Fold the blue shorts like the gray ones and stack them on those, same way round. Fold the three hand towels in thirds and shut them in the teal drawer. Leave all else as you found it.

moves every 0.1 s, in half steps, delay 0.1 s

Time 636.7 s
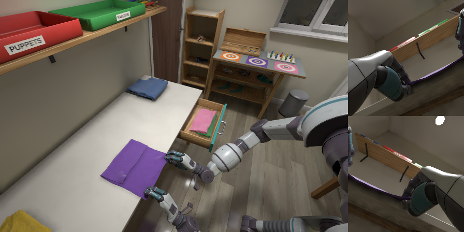C543 R502715381406517530484401507000t523551650i531569653m506566652e646685414 L480714331415517550515599493000t522452651i529434653m506429654e578705203

Rt503526488i497478491m500493497 Lt504471487i501520491m501511495
Rt503526488 Lt505471487
Rt502527487m500493497 Lt504471487i500521491m501512495
Rt502528487i490482492 Lt502471487
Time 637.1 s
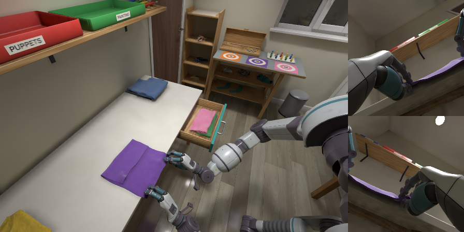C543 R502715381406517530484402507000t524552651i540564653m506564651e647685414 L480713331415517550515599493000t524449651i536436653m506432653e578705203

Rm501493498 Lm500511496
Ri491481492 Lt504472487i495520491
Ri496478490 Lt504471486i496521490m501512495
Rt505528487m500493497
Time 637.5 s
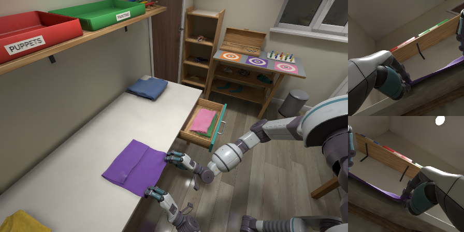C543 R502715381406517530484402507000t521553651i532566654m506563651e647685414 L480713331415517550515599493000t522449651i533436654m505433653e578705203

Ri497478489m500493497 L500504500501500498500t504470486i496521490
Ri499477489
R498502500t507529486
Rm501491496 L499502502m501512494
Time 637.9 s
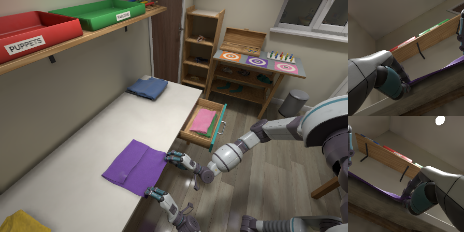C543 R502715381406517530484402507000t520552651i531566654m505564652e647685414 L480713331415517550515599493000t520449651i530436654m506433654e578705203

R500500500 L502500501
R508494498500500498500 L507494496500500498500t506469486i499522489
R515490494499500496500 L515490492499500496500m501511495
R522488490497500495500 L522488488499500496500
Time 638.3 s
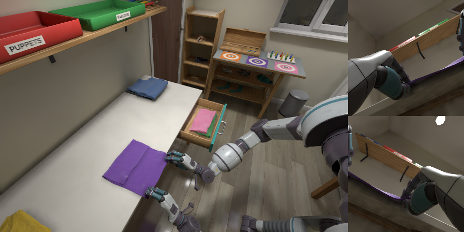C543 R503715380406518530483402507000t520552651i531566654m505563652e647684415 L481713331415518550517598493000t520449651i530436654m506434653e579705202

R526488489497500495500 L528490487497500495500e534498481
R528486489496500491500 L531490486496500491500i498523489
R530488488495500487500 L535486485495500487500
R533488483494500485500 L537486482494500485500
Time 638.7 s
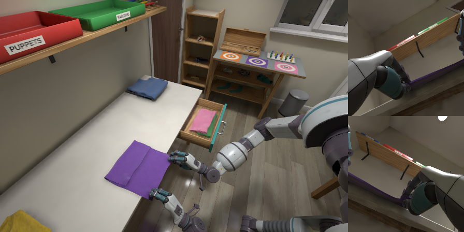C543 R509712378408525530477403510000t520552651i531566654m505563652e652682417 L487711328416524549522597490000t521449651i531436654m506434654e585704198

R537486482494500485500 L543488481494500485500m500512494
R543488481494500485500e531480517 L546490480495500487500t505468485m500511495
R539490484495500489500 L543490481495500489500
R522494490497500495500 L524494490496500493500m501510495
